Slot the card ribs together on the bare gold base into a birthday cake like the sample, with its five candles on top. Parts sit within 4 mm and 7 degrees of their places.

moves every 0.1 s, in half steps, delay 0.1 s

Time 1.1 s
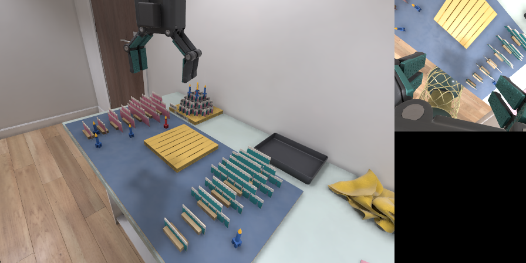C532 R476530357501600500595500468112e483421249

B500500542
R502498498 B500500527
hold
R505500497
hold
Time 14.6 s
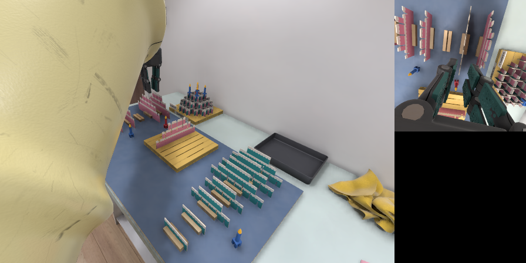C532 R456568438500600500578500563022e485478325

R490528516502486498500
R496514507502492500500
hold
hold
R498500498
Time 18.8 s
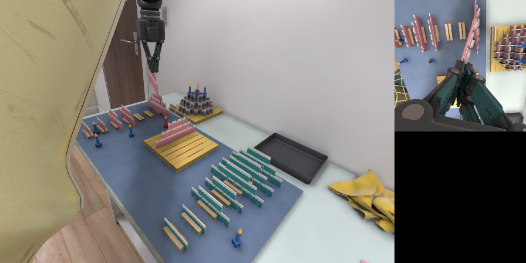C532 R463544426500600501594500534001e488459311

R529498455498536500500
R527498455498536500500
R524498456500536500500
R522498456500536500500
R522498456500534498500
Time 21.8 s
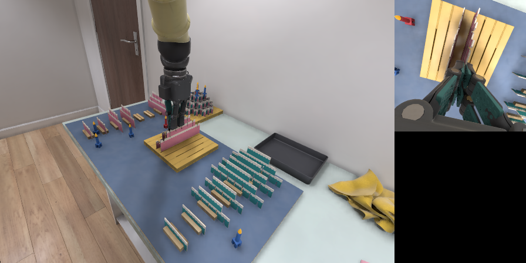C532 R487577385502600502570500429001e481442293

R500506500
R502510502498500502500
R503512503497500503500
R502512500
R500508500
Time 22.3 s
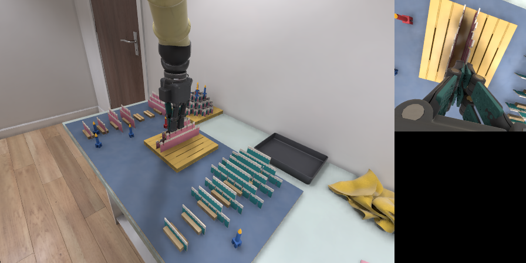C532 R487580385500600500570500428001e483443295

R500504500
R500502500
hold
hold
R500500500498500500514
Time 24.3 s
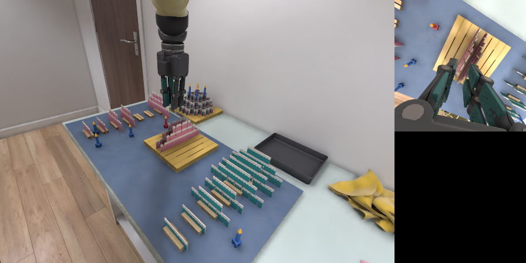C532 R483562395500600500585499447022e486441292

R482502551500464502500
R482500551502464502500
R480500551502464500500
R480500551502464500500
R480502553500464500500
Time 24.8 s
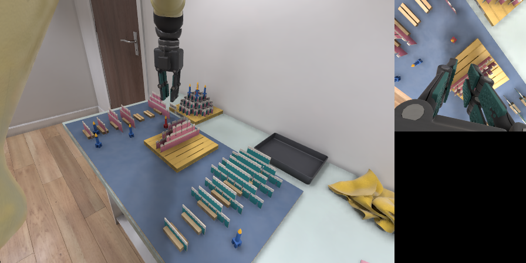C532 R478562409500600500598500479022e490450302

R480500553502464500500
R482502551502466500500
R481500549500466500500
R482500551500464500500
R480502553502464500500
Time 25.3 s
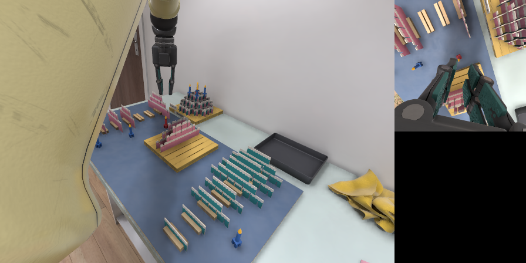C532 R473562424500600499599500513022e491461312

R482502551502464500500
R480500551502464500500
R482502551502464500500
R480506551502466500500
R482512551500466500500
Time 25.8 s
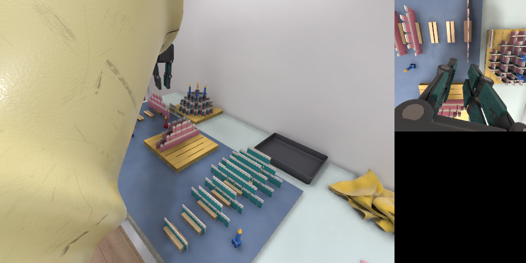C532 R468562438500600500589500546022e490475323

R481530549500466500500
R483548545502470500500
R489546532502478500500
R492532519502486500500
R496514507502492500500
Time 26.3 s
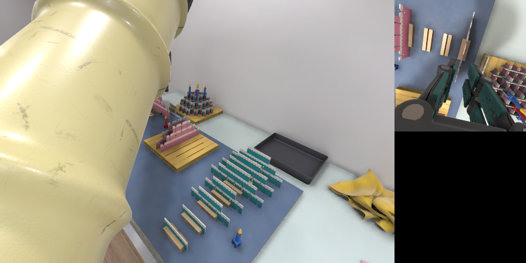C532 R464572450500600499573501568022e485493333

hold
R500500500
hold
R500502500
R500510500
R500520498
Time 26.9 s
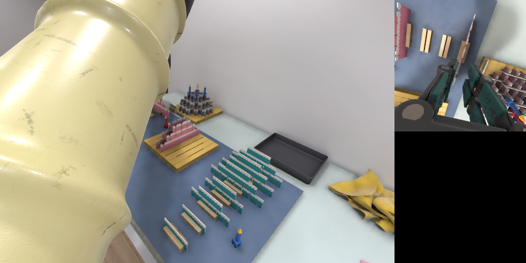C532 R463573450500600500571500570022e484495334

R500530498
R500532500
R500528500
R500518500
R500508500
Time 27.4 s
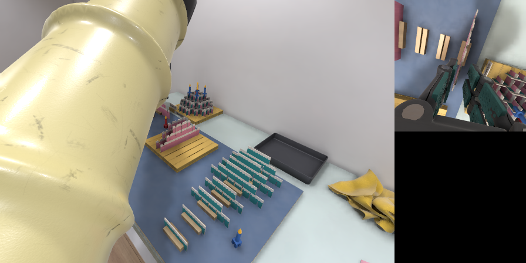C532 R464580450500600500572500570022e485498335

hold
hold
R500498500500500500478
hold
hold
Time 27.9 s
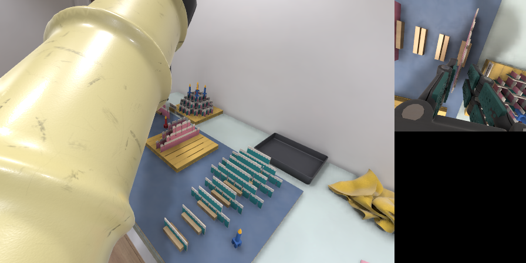C532 R464581450500600500572500570018e485498335

hold
hold
hold
R500492498
R500480498
R500460500e503490497
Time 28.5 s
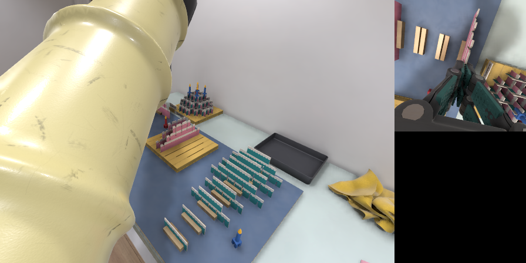C532 R464580450500600500572500570001e485498335

R498442500e501484494
R500440500e497482493
R500452500e495486495
R498472500e497494497
R500488502
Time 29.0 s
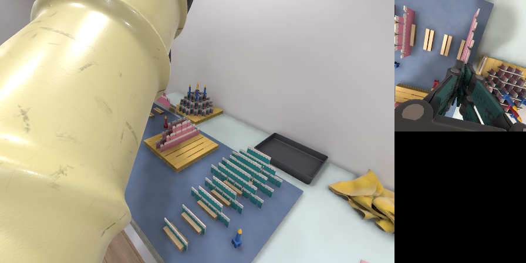C532 R464567450500600500572500570001e485493333

hold
hold
hold
R502486490500506500500
R506470481500512500500
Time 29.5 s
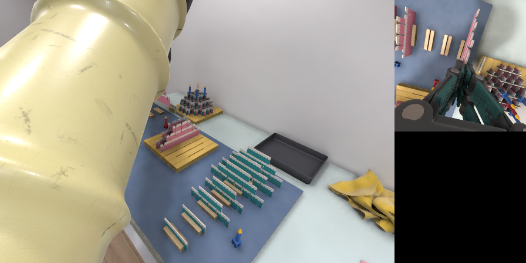C532 R464566450500600500572500569001e485494333

R511444468500520500500
R516426456500528500500
R520424449500532500500
R521434445500534500500
R521458445498536500500
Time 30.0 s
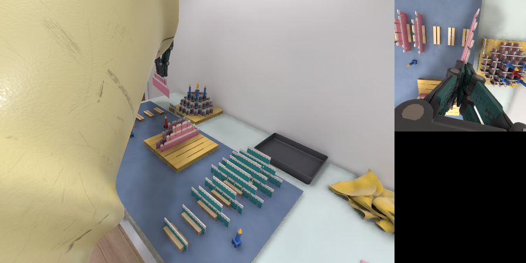C532 R468550439500600501586500550001e489476324

R521480445498536500500
R521494445500536500500
R523498444500536500500e518448455
R521498443500536500500
R521498445500536500500
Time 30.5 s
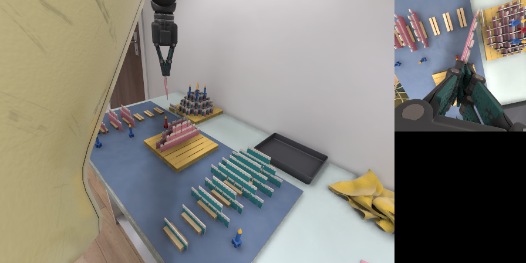C532 R474546424500600502598500518001e493459310

R521498443498536500500
R519496443498536500500
R519498445500536500500
R521498445500536500500
R521498445500536500500
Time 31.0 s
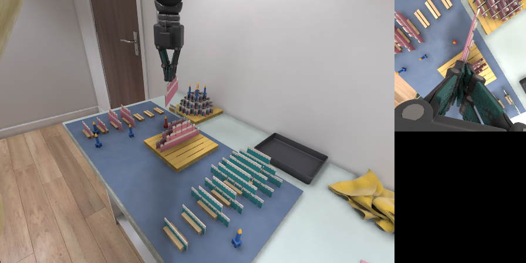C532 R480546409500600502598500483001e493447297

R521498445500536500500
R519498445498536500500
R521498443498536500500
R521502445500534498500
R521506445500534498500
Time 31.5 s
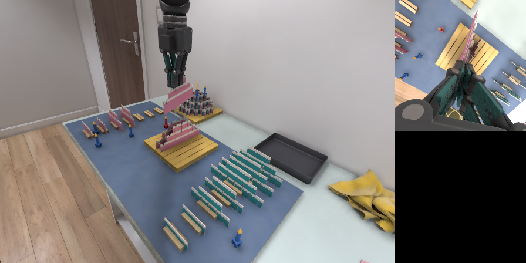C532 R486546393501600502586500450001e490437285

R520522447498534500500
R517542455498530500500
R511568468500520500500e494504507
R506584481500512500500e501516525
R504588493e500524537
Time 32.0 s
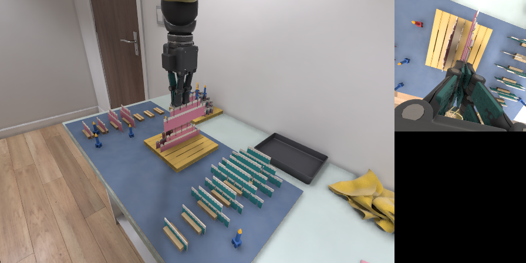C532 R491558381502600502571500429001e485433280

R500580498500502498500e499526539
R498560498
R498536498
R498514500
R500502500
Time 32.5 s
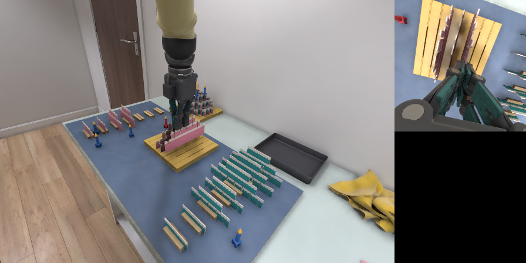C532 R491575381502600502569500428001e485439289

hold
hold
R500506498
R498512498
R498512498
R500508498
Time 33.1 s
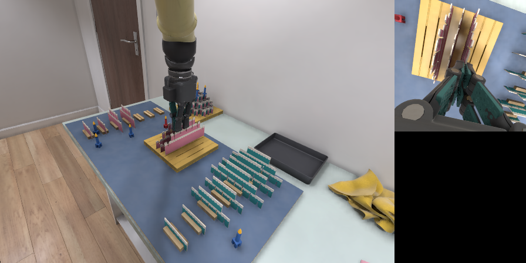C532 R491576381502600502570500428001e485439290

R498506498
R497504497
R498506500498500502500
R502510502497500503500
R503514503497500503500
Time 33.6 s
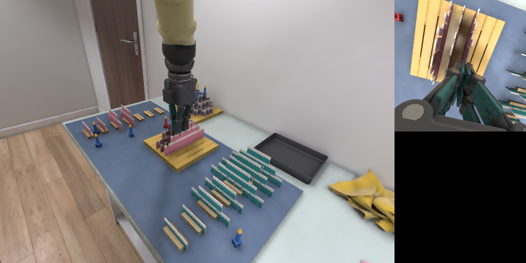C532 R491578380502600501570500428001e486440290

R502512502498500502500
R500508500
R500506500500500500500
hold
hold
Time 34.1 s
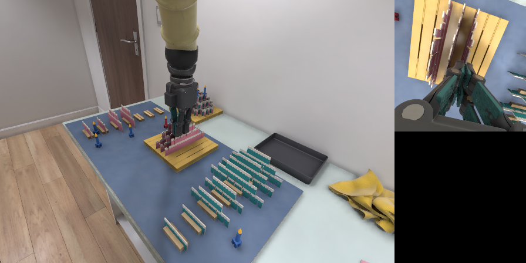C532 R491581381500600500570500428001e488442293

R498500500500500500514
R498500500500500500503
R500500500
hold
hold
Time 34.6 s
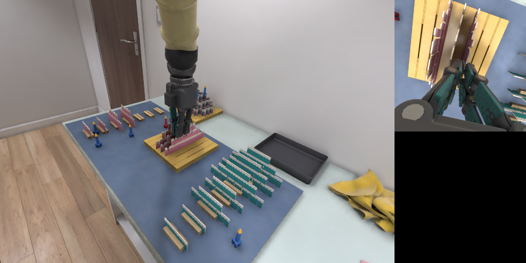C532 R491581381500600500570500428008e488442293

hold
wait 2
R500486500
R500472500
R498456498
R497450493500496500500
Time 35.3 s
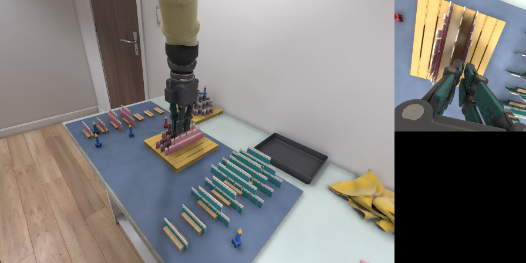C532 R491577381500600500570500428008e488441291

R498464483500488500500
R496484470500480502514
R495496460500470502500
R495498452500464500500
R494498447500464500500
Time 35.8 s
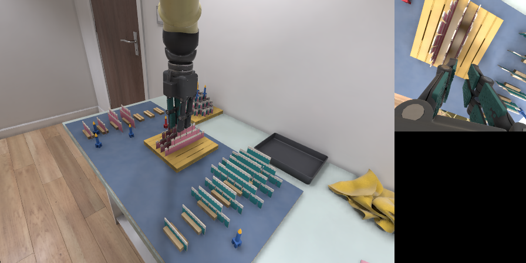C532 R491571373500600500582500442022e491436283

R492498447498464500500
R494500447498462500500
R495500450500462500500
R493498449500464500500e541490464
R494498447500464500500e541490464
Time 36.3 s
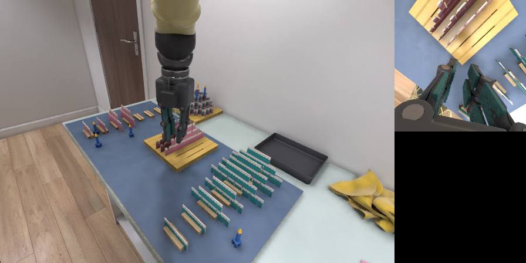C532 R489570359500600500597500475022e499431273

R494500447500462502500e535492465
R494500447498462502500e533494464
R494498447498464500500e533496464
R494498447500464500500
R494498447500462500500
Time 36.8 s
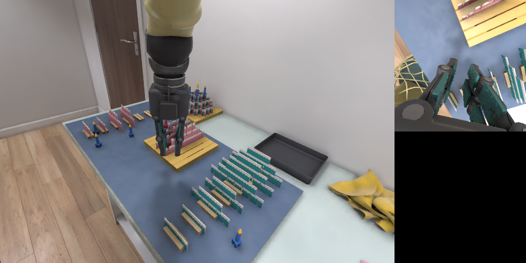C532 R487570344500600500599500510022e509429262

R494500447500462500500
R493500449498464500500
R494504447498464502500
R494518447500464502500
R494538447500464500500
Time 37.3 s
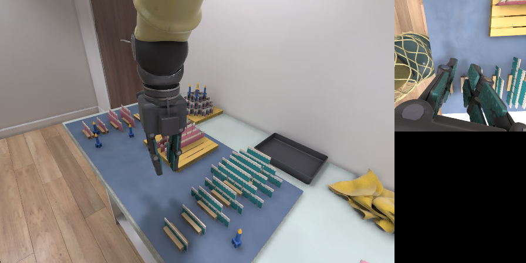C532 R486571330500600500589500545022e517428252

R493560449498464500500
R492572455498466500500
R495560466500476500500e504514536
R499536477500486500500e503510521
R499516487e500504510
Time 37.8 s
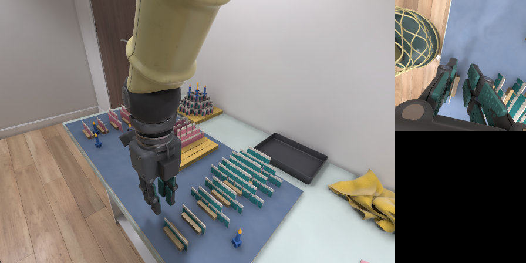C532 R485587318500600500573500568022e520431258

R497504495500498500500e499500504
hold
hold
R500514500
R500528502
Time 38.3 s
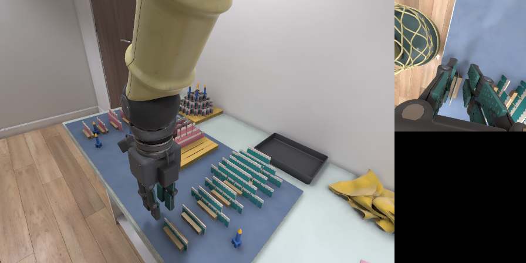C532 R484588317500600500572500570022e520432259

R500536502
R500534500
R500526498
R500518500
R500508500
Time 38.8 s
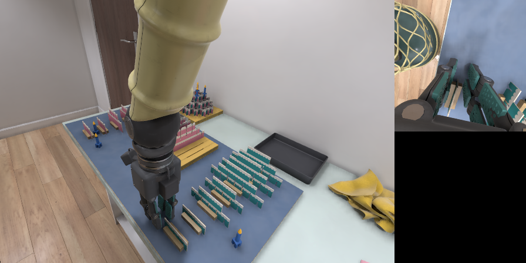C532 R484597317500600500572500570022e516434268

hold
hold
R498500500500500500478
hold
hold
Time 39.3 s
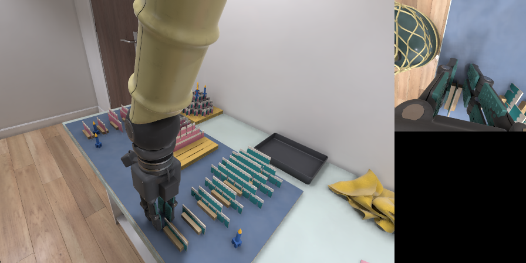C532 R484598317500600500572500570015e515434269

hold
R500496500
R500486500
R500472500
R500452500
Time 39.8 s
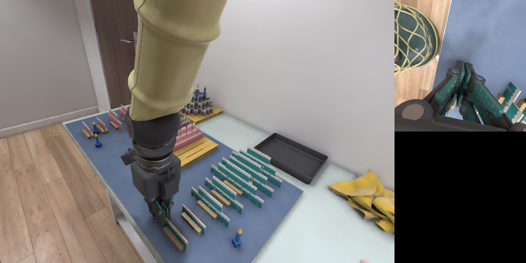C532 R484595317500600500572500570001e516434268

R498438500
R498446500
R500462500
R500482502
hold
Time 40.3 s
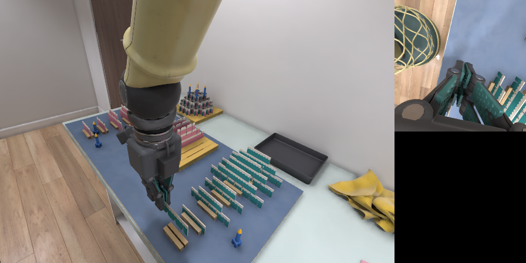C532 R485582317500600500572500570001e522430254

R500500500
hold
R500498502
R497492512
R491484529
R485478556
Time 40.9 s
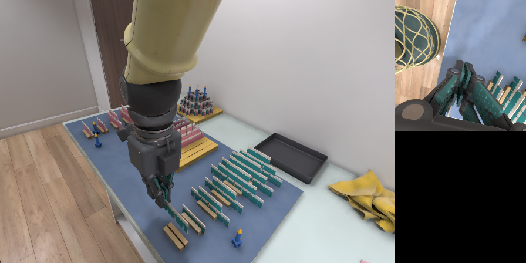C532 R484582318500600500572500570001e522430254

R482476578e504516538
R479486592
R478496596
R478500597
R478500597
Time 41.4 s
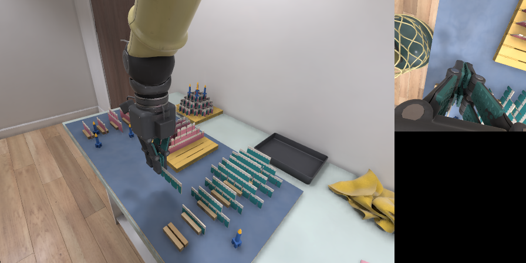C532 R479577339500600499572501570001e521435266

R478502597
R477502599e485534566
R478502597
R478500596
R479502592
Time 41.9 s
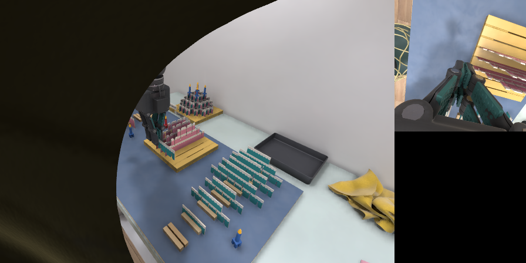C532 R473577366500600499572501570001e516444285

R478504585
R486512562
R491518539
R496514516
hold
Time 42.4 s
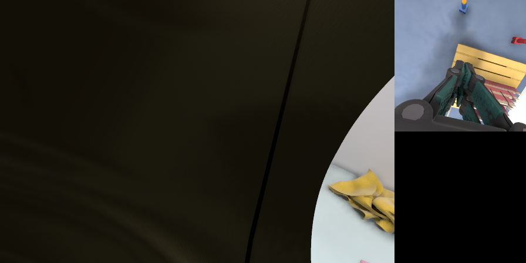C532 R468580386500600499572501570001e510452298

hold
hold
R498514500
R498528500
R500536500
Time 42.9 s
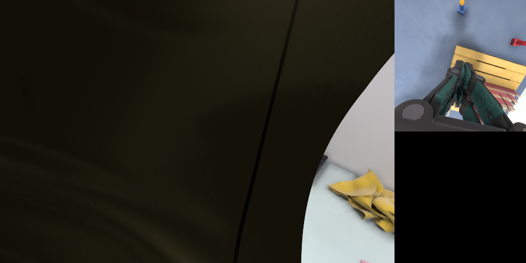C532 R468581386500600500572500570001e510453299

R502534498e503516515
R500534498e503516515
R498532500e499514514
R498524500
R500514500
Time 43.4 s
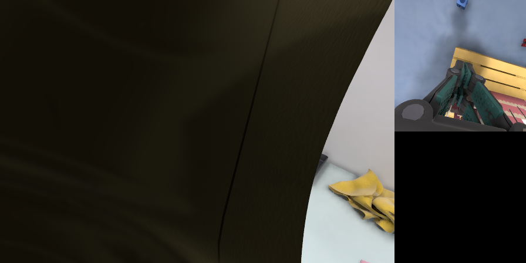C532 R468591386500600499572500570001e509457304

R498506500
hold
hold
hold
R500500500500500500514
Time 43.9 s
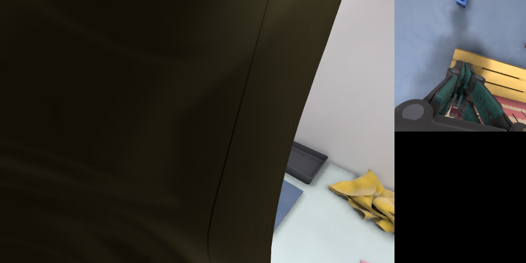C532 R468593386500600500572500570001e509458305

R500500500500500500503
hold
hold
hold
hold
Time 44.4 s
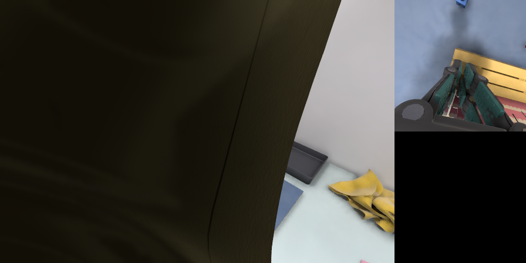C532 R468593387500600500572500570008e509458305

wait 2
R500488500
R500472500
R498448500
R498430498
R502428492
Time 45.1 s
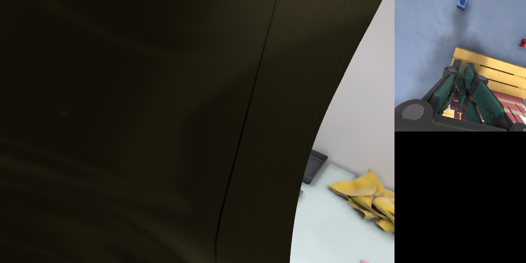C532 R468587387500600500572500570008e509455302

R508438481500500500514
R520462459e527472455
R527480436
R534492422
R537498412
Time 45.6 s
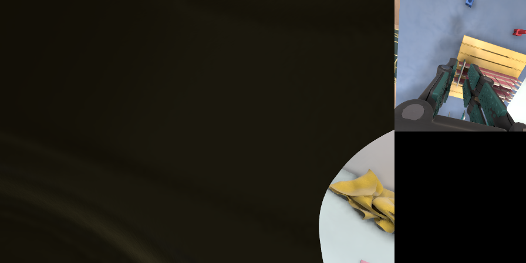C532 R472573378500600500572500570022e514446289

R535500408
R537500408
R537500408e538478433
R537504410
R537520412
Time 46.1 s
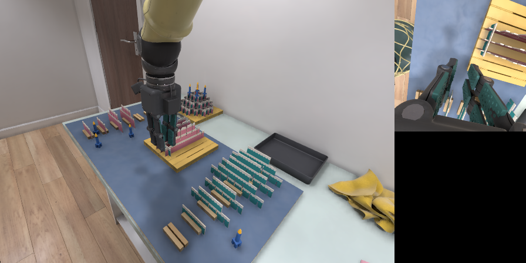C532 R482573353500600501572500570022e524438271

R535536418
R532550423
R528558431
R520548447
R514530466
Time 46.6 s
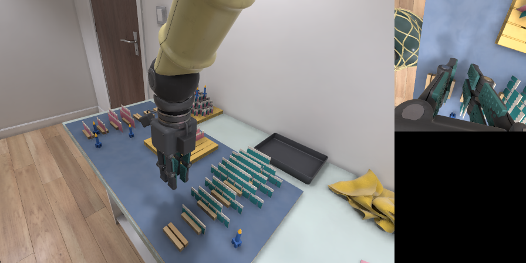C532 R492584330500600500572500570022e528436261

R506514485
R501504494
R500500500
hold
R498500502
hold
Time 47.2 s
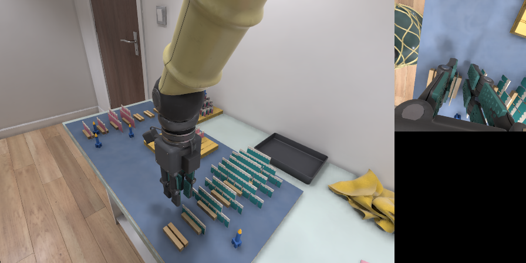C532 R494588326500600500572500570022e528436261

R498500502
hold
hold
R498510500
R498522500
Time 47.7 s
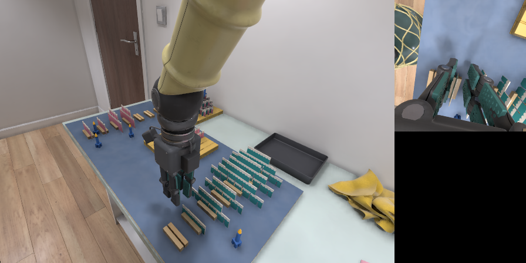C532 R494589326500600500572500570022e527436262

R500532500e498514528
R500534500e497514532
R500528500e492510527
R498518500e492506519
R498508500e494502507
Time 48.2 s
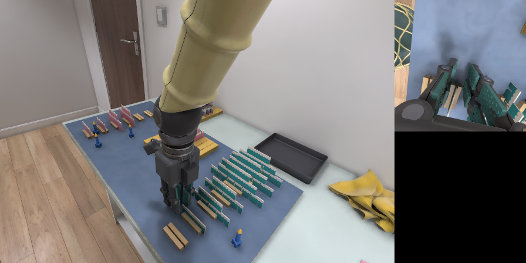C532 R493597326500600500572500570022e525439270

Re498500502
hold
R500498500500500500478
hold
hold
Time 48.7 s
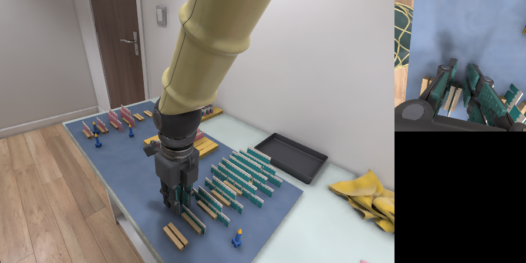C532 R494597326500600500572500570015e525439270

hold
R498498500
R498486500
R498470500
R500448500
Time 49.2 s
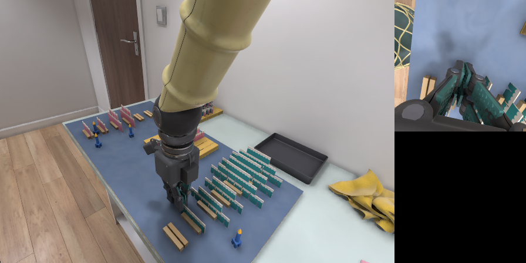C532 R494595326500600500572500570001e526438269

R498434500
R498444500
R500462500
R500482502
hold
